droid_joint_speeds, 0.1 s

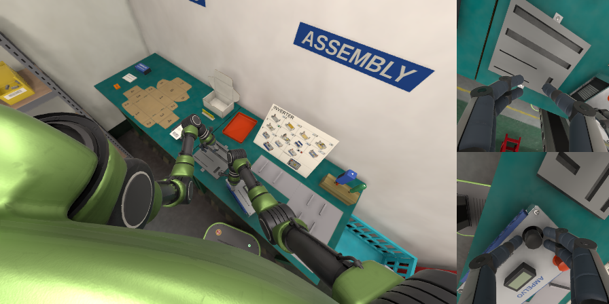R joints -43 22 55 16 -105 29, 404 111 88, 12 4 -99, 96 24 12, 33, tips 0 -25 146, 12 24 146, -12 24 146. L joints 20 12 78 39 -101 77, 517 307 149, 0 -1 -100, 5 -100 1, 30, tips 0 24 146, 12 -23 146, -12 -23 146. Torso joints 810. Base. Camera 95 26 1015, 45 17 -87, 36 -93 0

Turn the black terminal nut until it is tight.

[-0.17, 0.04, -0.09, -1.11, 0.03, -1.97, 0.73, 0.000, 0.000, 0.000, 0.000, 0.000, 0.000, 0.000, 0.000, 0.000, 0.00, 0.00, 0.00, 0.00, 0.00, 0.00, 0.76, 0.000, 0.000, 0.000, 0.000, 0.000, 0.000, 0.000, 0.000, 0.000, 0.000, 0.000, 0.000, 0.00]
